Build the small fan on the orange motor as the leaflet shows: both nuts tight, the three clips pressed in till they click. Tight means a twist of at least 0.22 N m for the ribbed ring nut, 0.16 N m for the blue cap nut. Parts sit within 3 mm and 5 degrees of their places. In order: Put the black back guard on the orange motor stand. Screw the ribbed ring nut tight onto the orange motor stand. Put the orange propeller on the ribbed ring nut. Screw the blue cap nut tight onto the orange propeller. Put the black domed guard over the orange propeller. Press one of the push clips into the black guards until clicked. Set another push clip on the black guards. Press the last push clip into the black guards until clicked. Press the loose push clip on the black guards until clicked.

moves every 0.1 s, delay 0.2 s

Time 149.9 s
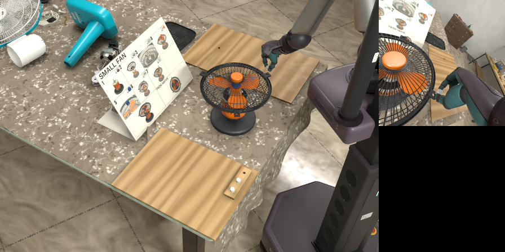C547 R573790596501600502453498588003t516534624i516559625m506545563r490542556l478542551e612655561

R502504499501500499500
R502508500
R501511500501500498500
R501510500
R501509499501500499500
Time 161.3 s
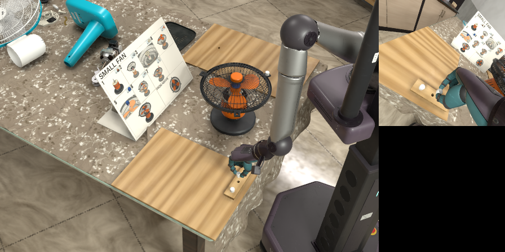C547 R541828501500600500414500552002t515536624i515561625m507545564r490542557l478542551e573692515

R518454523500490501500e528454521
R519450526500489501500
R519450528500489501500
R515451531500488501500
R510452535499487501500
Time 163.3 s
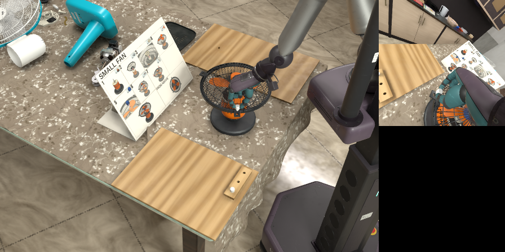C547 R541791545496600498400496504003t515536624i515561625m507546563r490542556l478542551e603659560

hold
hold
R501499499
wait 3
R502504499500500501500
R503507499501500502500
R503510499
R502510500501500502500
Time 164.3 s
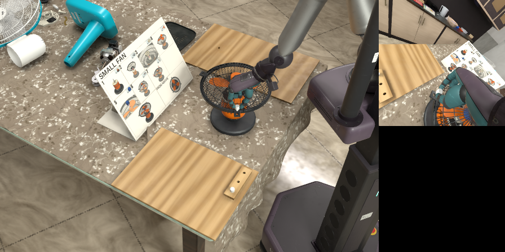C547 R541791545496600498400496504003t515536624i515561625m507546563r490542556l478542551e603659560

R502510500
R502508500
R501506500
R501504500
hold
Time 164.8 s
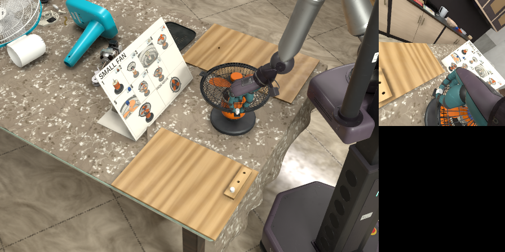C547 R541795545494600499400494504003t515536624i515561625m507546563r490542556l478542551e598662562

hold
hold
R501502500t502517494i503483494
R501504500t502523490i504477491
R501506500t502524489i504476490
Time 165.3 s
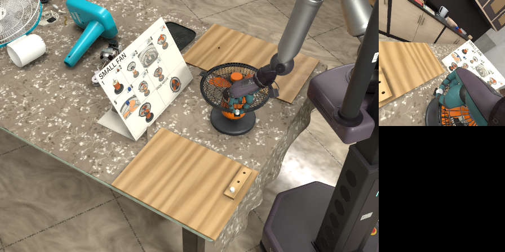C547 R541797545494600499400494504003t515536624i515561625m507546563r490542556l478542551e596663562

R501507499
R501508499t503523490
R501508499
Ri493486493
R500507501
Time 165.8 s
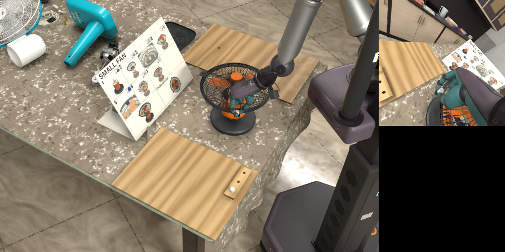C547 R541798545493600499400493504000t512540622i527553623m507545563r490542556l478542551e595665563

Rt506517494
Ri499494497
Ri500494497
Rt508517493i500493497
hold
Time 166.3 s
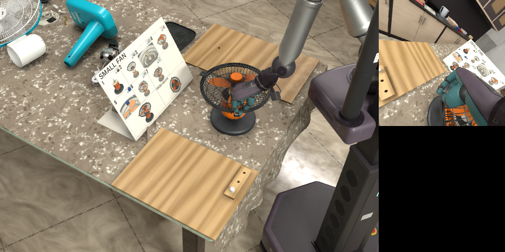C547 R543798544494600499400494504000t509545620i519545619m507545563r490542556l478542551e594665563

R496505504t509518493i501493497
R496506505t509518493
R496507505
Ri501493496
R496508505
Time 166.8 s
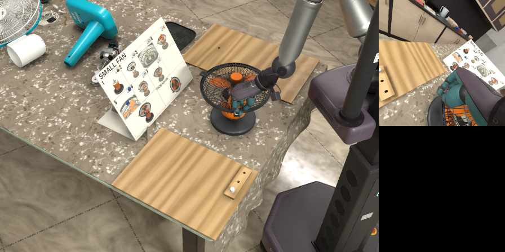C547 R542798544494600499400494504000t508544621i518543619m507545563r490542556l478542551e594665563

Rt509518493i501492496
Ri499493496
Rt507517493i500492496
Rt509518493
hold
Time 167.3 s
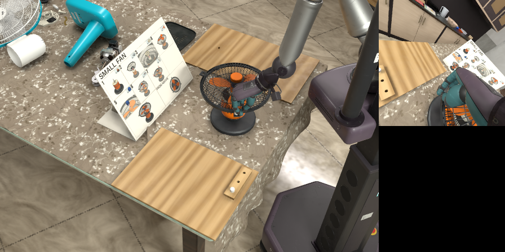C547 R543799544494600500400494504000t508546620i519543619m507545563r490542556l478542551e594665563

R495507505
R495504505
R495501505
R495499505
R495497505t509519492i502492495
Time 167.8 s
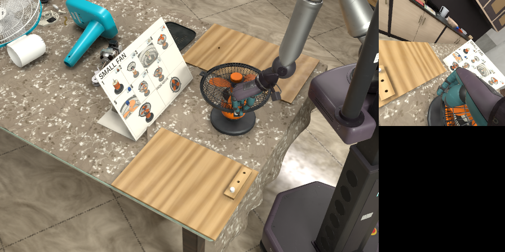C547 R543798544494600500400494504000t508546620i519543620m507545563r490542556l478542551e594665563

R495497505
R496497505
hold
hold
R496499505i501493496
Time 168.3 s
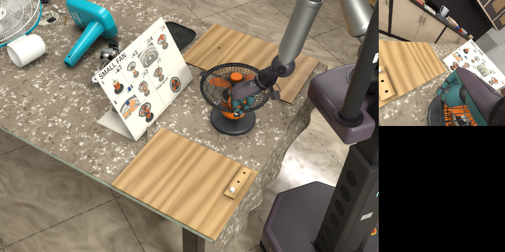C547 R542798544494600499400494504000t509545621i519542619m507545563r490542556l478542551e595664562

R496501505t508512496i500500499m499500502r500500502l500499501
R496500504t507495501i498513504m499498507r500498506l501499503
R496499504t506484503i496523506m499500508r500499505l501497506
R496496504t506483503i496524507m500498508r500499507l501498507
R497492505i495527507m500500505
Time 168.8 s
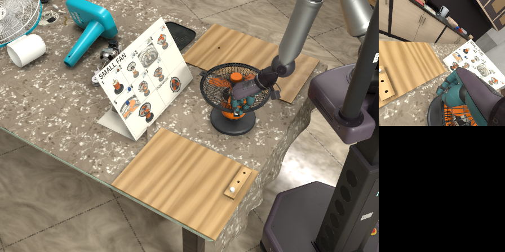C547 R542798544494600499400494504000t509543621i519543619m506544567r490541560l478541553e595664563

R498485505i495528506m500500502r500499503
R497477505i495529506m500500501l500500501
R496474506500501501500i495529504r500500501
R500478504i497512501
R502486500i501493499
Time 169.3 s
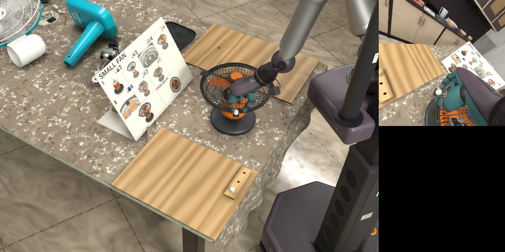C547 R541792544494600499400494504016t515528624i514572626m506544574r490540566l479539559e600661561

Ri502488499
Ri502489499
hold
hold
R495498494499500505500
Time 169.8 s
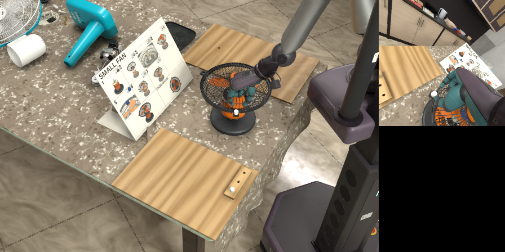C547 R541787545494600499400494504014t515527624i515568625m506543574r490540566l479539559e606657559

R488496486498501510500
R480493476497502516500
R476492468496502519500
R473492460495503521500
R473492453494503521500
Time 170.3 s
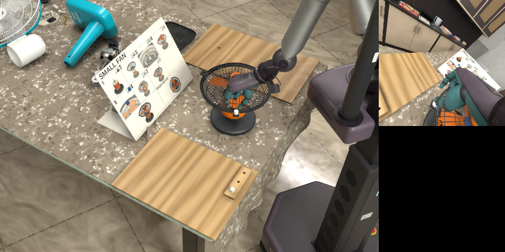C547 R535786539481598497402481506013t515527624i515567625m506543574r490540566l479539559e603659559

R477494446493503517500
R482497442493503512500
R491506440493503504500
R500517442495503496500
R508531450498503489500
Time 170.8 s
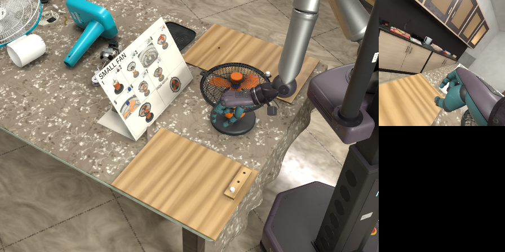C547 R523783517456589490410457513013t515527624i515567625m506543574r490540566l479539559e588668553

R512543459501503485500
R515552469503503483500
R517557476505502482500
R518559482506502482500
R518558485506502482500
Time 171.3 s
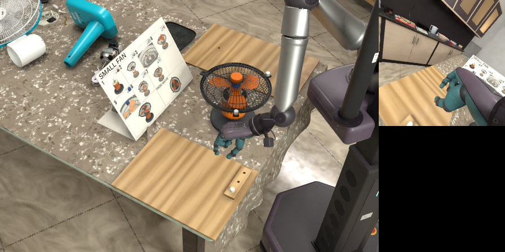C547 R527801497473596491405475518013t515527624i515567625m506543574r490540566l479539559e577679540

R516550489506501484500
R513539492505501487500
R509525495503500492500
R505514498
R502505500500500498500
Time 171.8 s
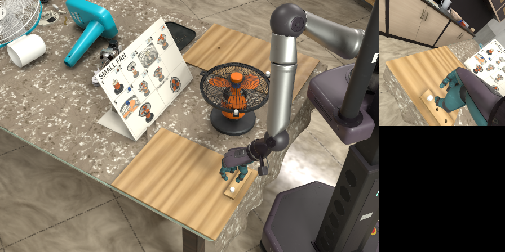C547 R534822491496600499402497519013t515527624i515567625m506543574r490540566l479539559e568693530

hold
hold
hold
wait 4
R501507501
R500514501
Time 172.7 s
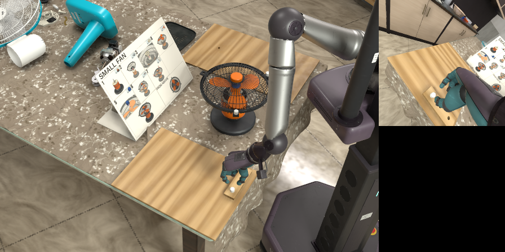C547 R535826491501600500402501519013t515527624i515567625m506543574r490540566l479539559e567696529

R500521501500500501500
R500522501
R501519501
R501514501
R501508500
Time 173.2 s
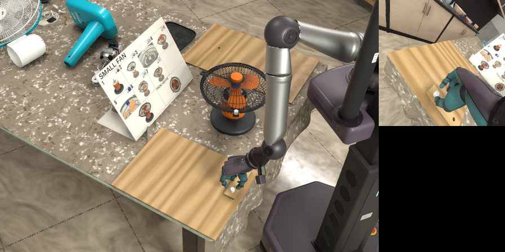C547 R535834491500600500402500519013t515527624i515567625m506543574r490540566l479539559e565702528

R501504500
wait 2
Rt500504500i500497500
hold
Rt500504500i500496500
Rt500502500i500496500
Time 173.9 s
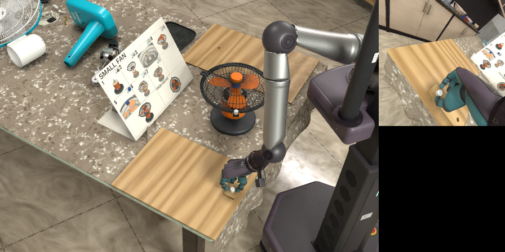C547 R535836491500600500402500519012t515528624i515566625m506543574r490540566l479539559e563705527

Rt500499500i500496500
Rt500499500i500496500
Ri500496500
R501499501i500496500
R501497501i500495500
